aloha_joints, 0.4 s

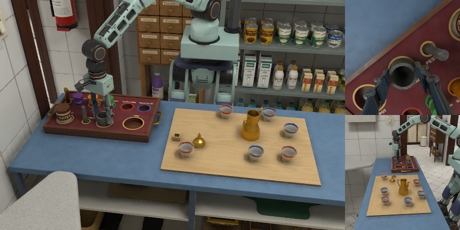R joints 31 56 -5 66 5 58 -13, 555 -357 65, 0 -1 -100, -40 -92 1, 54. Torso joints 417. Base. Camera 1681 76 904, -81 -11 -58, -14 99 0
[0.545, 0.986, -0.092, 1.149, 0.084, 1.007, -0.233, 0.39, 0.417, 0.000, 0.000, 0.000]

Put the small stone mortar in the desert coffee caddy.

[0.545, 0.987, -0.092, 1.147, 0.084, 1.008, -0.233, 0.48, 0.417, 0.000, 0.000, 0.000]
